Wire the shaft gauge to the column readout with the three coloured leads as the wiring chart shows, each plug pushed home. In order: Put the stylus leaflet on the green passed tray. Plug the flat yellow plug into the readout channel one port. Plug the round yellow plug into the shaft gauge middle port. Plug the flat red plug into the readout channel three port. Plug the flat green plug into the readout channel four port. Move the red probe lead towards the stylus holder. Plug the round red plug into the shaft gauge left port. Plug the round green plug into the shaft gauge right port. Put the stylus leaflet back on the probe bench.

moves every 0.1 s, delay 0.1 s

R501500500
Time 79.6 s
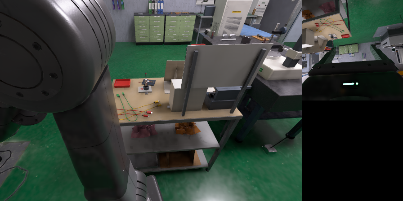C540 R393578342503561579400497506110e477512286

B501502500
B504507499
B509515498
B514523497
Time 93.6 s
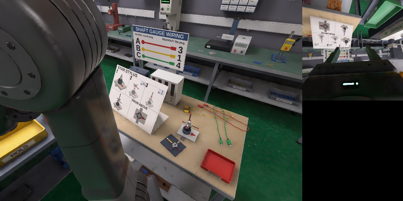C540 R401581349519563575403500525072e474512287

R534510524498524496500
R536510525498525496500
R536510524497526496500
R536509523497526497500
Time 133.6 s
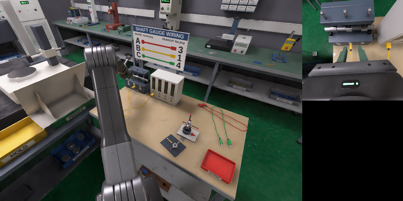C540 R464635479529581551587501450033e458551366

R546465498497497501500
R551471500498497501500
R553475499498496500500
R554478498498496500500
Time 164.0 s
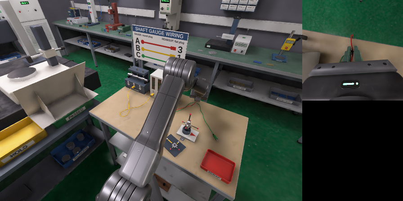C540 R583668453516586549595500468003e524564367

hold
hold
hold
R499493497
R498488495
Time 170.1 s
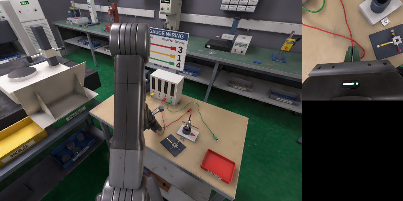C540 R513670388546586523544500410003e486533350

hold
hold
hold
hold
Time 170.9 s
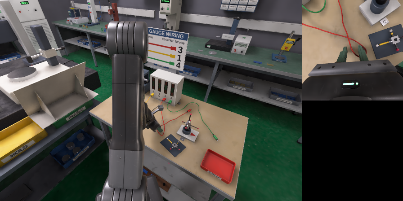C540 R512668387546586522544500410034e484531347

R500472505
R512473516
R524480526501499499500
R532487531501498498500
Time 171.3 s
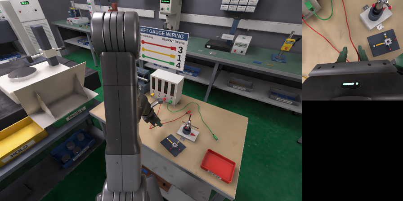C540 R512656390546586523544500410034e481525337

R535492533501497497500
R535493533501496497500
R536495531502496497500
R538499530502497497500
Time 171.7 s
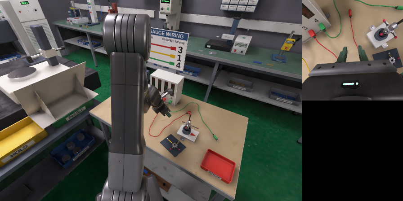C540 R526652404547584526548500412034e487527341

R539503528502497497500
R540507526502496497500
R541510522502496497500
R540512520502497497500
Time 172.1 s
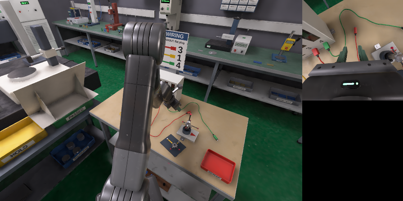C540 R543653417549582530553500415034e497533348

R534512517502497498500
R527510513
R520507509
R513504506
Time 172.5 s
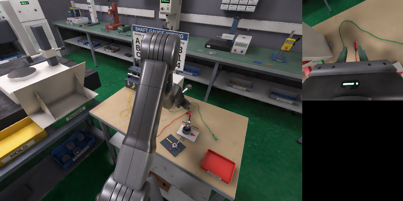C540 R558659424550580533556500417034e506540354

R506501503
hold
R500499499
hold
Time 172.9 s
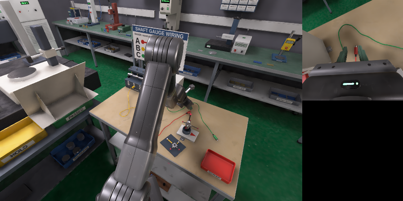C540 R562660427550580534556500417034e509542356

R499500498
R499503496500502499500
R500507493500504500500
R500512492500506500500
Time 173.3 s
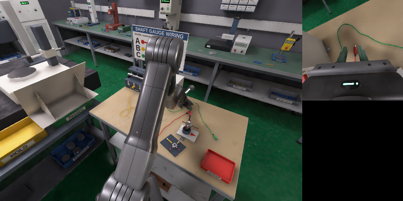C540 R562661426551580533554499416034e509543356

R501515493500507500500
R501515496500505500500
R501513498
R501508499
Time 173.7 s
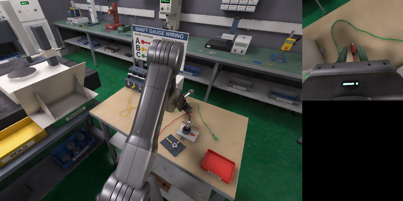C540 R563668424553580528547500412034e510546359

R501505499
hold
hold
hold
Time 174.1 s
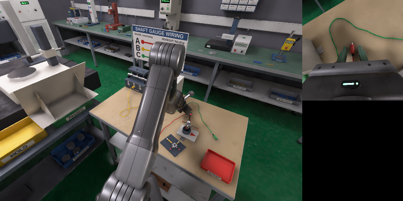C540 R563670424553580528547500412034e512548361

R500499499500500500466
hold
hold
R499499499
hold
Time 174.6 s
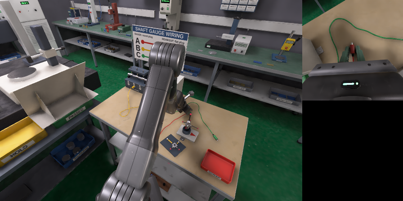C540 R563670424553580528547500412013e512548361

hold
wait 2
R496493499
R493485499501499499500
R488477499501498498500
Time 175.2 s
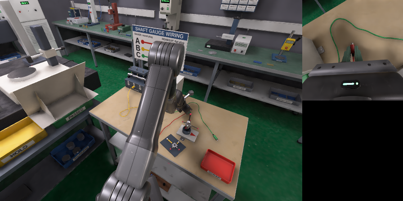C540 R562668424553580528548500412012e511548360

R483472499501497498500
R475467500502497499500
R468465502502496499500
R459471507500495499500
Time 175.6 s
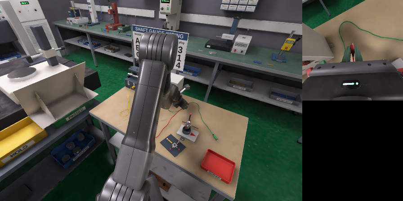C540 R554656424554578533551501414012e504540354

R452481511499494500500
R448491516499494500500
R448497520500494501500
R448501522500494501500
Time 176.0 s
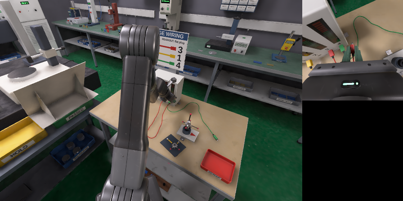C540 R533649430551578537559500419012e492534351

R449501523500494501500
R449500524500495501500
R450500524500495500500
R450500525500495500500
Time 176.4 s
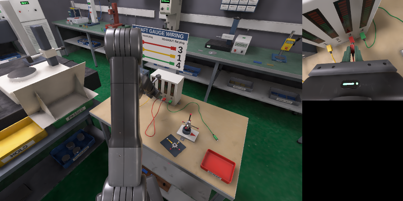C540 R511650441547579540565500424012e480537355

R450499526500495501500
R451500527500495501500
R452500528500495500500
R452500528500494500500
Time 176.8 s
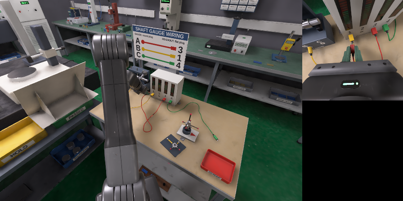C540 R490650453543579543570500429012e469542359

R452500528500494500500
R453499529501494500500
R453498530501494500500
R454499531500494501500
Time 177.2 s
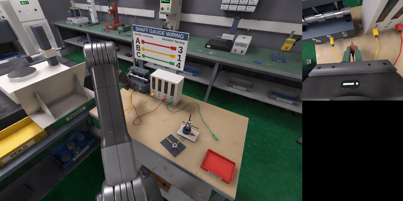C540 R470650466540579547576500435012e458549364

R456502532500495501500
R462508533500495500500
R470513532500495500500
R481517528500496501500
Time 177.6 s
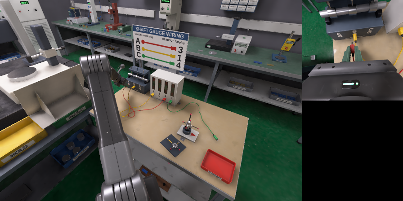C540 R452653480536579549581500442012e449562371

R490517522500497501500
R496515515
R498510510
R500505505
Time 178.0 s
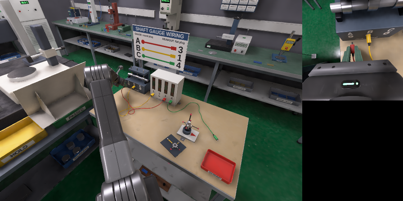C540 R447660489533580550583500444012e446575377

hold
hold
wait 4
R501499500
R502499502
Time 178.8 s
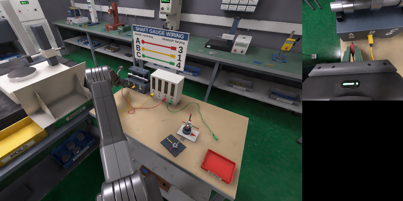C540 R447661490533580550583500444012e446577378

R503498503
R503498503
R503499503
R503499504
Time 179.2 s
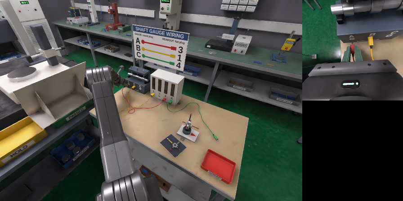C540 R448661491533580550583500444012e446579379

R504499504
R504499503
R503499503
R503499503
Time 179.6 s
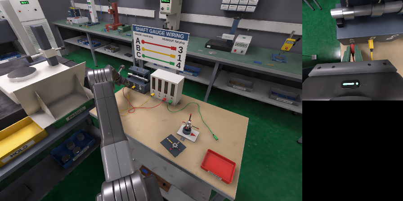C540 R450661493533580550583500444012e447580380

R503499504
R504499505
R504499506
R505499507
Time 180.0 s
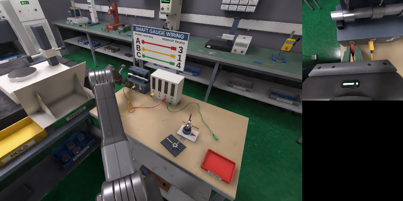C540 R451661495533580549583500444012e447582381

R505499507
hold
hold
R501499501
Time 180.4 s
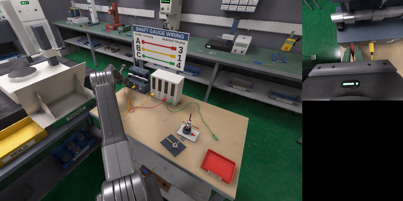C540 R451661496533580549583500444012e448584382

R499499498
hold
R500499498
hold
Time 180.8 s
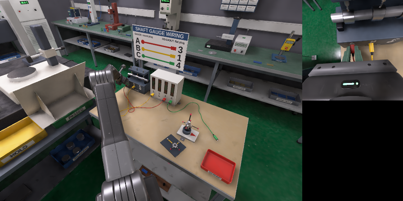C540 R451661495533580550583500444012e447582381

hold
hold
R500499499500500500522
hold
R500499499
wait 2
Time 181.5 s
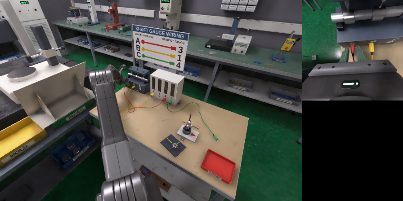C540 R451661495533580550583500445033e447582381

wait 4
R501499499
hold
R501499499
hold
hold
R501493496500501500500
R501485492500502500500
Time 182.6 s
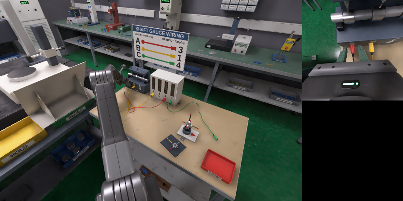C540 R451661495533580550583500444034e447582381

R501476488500504500500
R502470483500505500500
R504463477500507501500
R508458472500509501500
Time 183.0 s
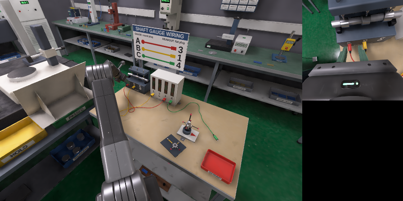C540 R452650489536580548580500439034e448574377

R514458467500511501500
R520462462500513501500
R529469459499516500500
R538478459499518500500
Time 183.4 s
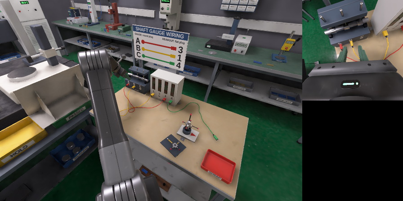C540 R459633475543580542568502427034e451557368

R545489462499520500500
R549497463498521499500
R552503465498521499500
R552505467499520499500
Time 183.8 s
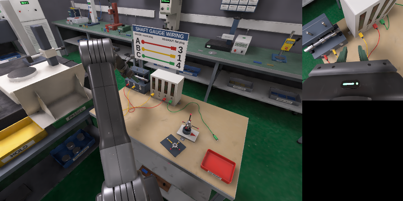C540 R478629459553581526544500410034e457546361

R552506467499520500500
R551505467499520500500
R550504466500520500500
R549503465500519500500
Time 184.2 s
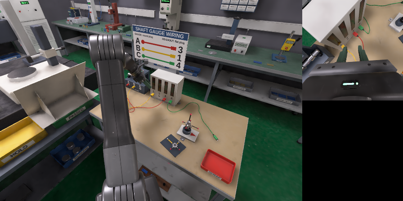C540 R500632445558581509516500401034e466542359

R548502464500519500500
R547503463500520500500
R546505464500520500500
R546507464500520500500
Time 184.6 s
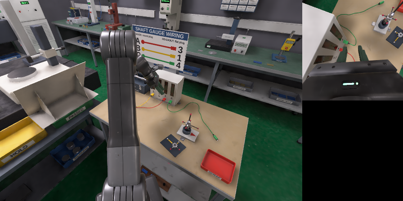C540 R521633430558581492486500401034e476539357

R546509465500520500500
R546509465500520500500
R546509465499520500500
R546509465499520500500
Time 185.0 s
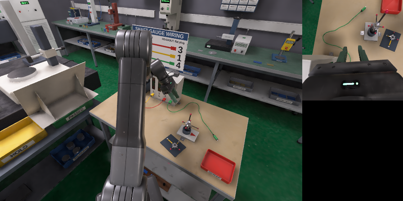C540 R541638415553581475457500410034e487538357

R545508465499520500500
R544507464499519499500
R543507464500519499500
R543508464501520499500
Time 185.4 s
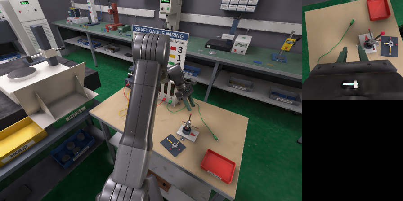C540 R560642400543581460433499426034e500541357

R542511465501521499500
R540516466500521499500
R536521469500520500500
R531524473501518500500
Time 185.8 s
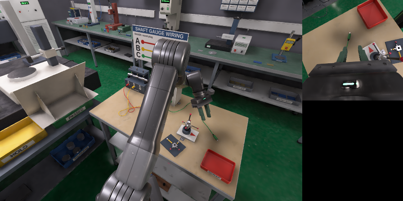C540 R578648385529581449413500451034e514545356

R524523479501515500500
R517521483500512500500
R512516488500508500500
R508511491500505500500
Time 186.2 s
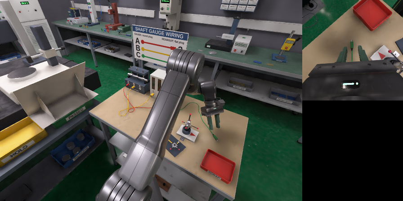C540 R588658377517581444405500470034e526553358

R503504495500503500500
R500501498
hold
hold
hold
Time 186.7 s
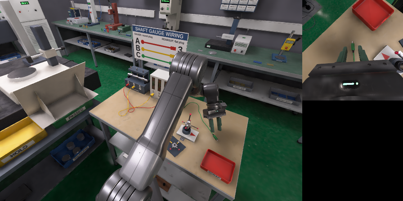C540 R590660376515581444404499474034e529556358

hold
R499499499
R498499499
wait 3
R500504497
R501509494
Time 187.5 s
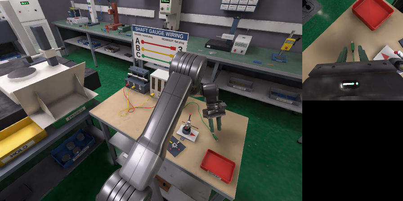C540 R589660376515581444404499474034e529556358

R502513493
R502515493
R501514494
R500512495
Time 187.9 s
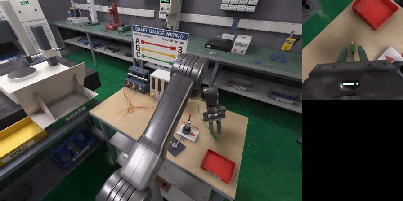C540 R590665373515581444404499474034e531558359

R500509496
R500506497
hold
R499500499
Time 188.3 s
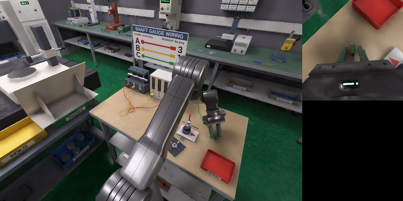C540 R591670372515581444404499474034e532560359

R499499499501500500466
hold
hold
hold
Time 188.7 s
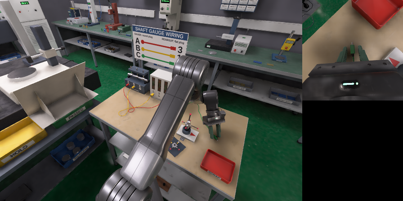C540 R591670372515582444404500474034e532560359

hold
hold
hold
hold
R502491502
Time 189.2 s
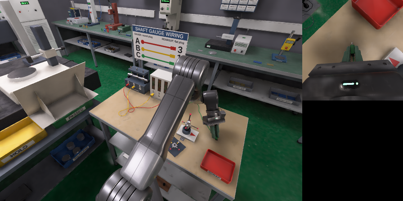C540 R591670372515582444404500474012e532560359

R505482505
R509475511500498500500
R513472518500494500500
R515474528501486500500
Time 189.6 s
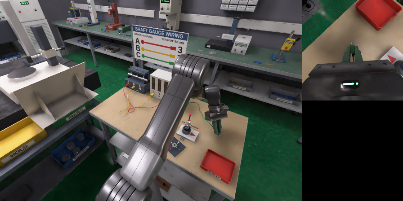C540 R594662376516582445404499471012e531558358

R516479535502479500500
R514485536502475501500
R511490534502473501500
R508493532502473501500
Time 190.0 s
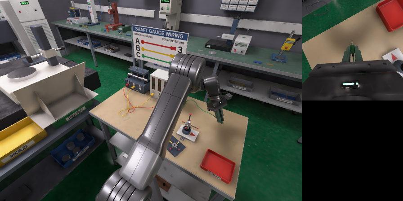C540 R600654391531583454418499443012e529558360

R504493532502473501500
R498493531502473501500
R492494530502473501500
R485496528502473502500
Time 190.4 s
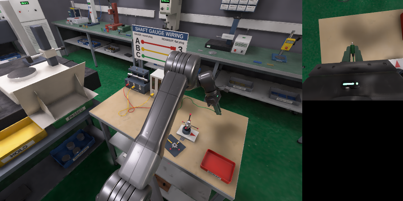C540 R601652405545585472447499415012e525556361

R481497526501474502500
R477497522501474501500
R474499519501473501500
R471499516500473501500
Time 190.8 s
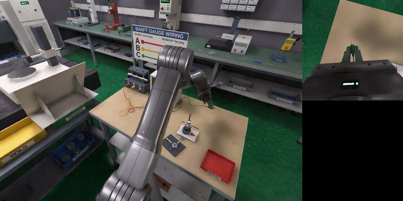C540 R593651416550586492485500401012e518551360

R470499513500474501500
R469498511501474501500
R469498508501473500500
R468499506500473500500
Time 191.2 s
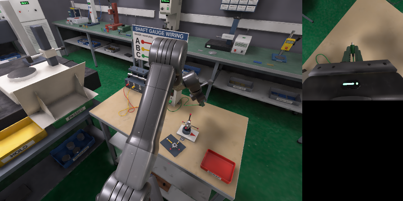C540 R580651422549586512525500403012e512544356

R467499504500473500500
R466498502500473501500
R465498500500474501500
R460498498500474500500
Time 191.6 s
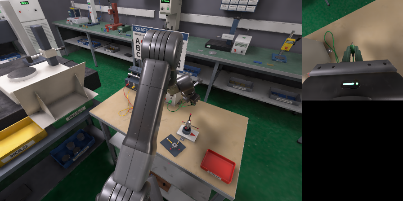C540 R566651424540587530561500421012e507538351

R454498496500476500500
R450498496500483501500
R447499499500490501500
R446499504
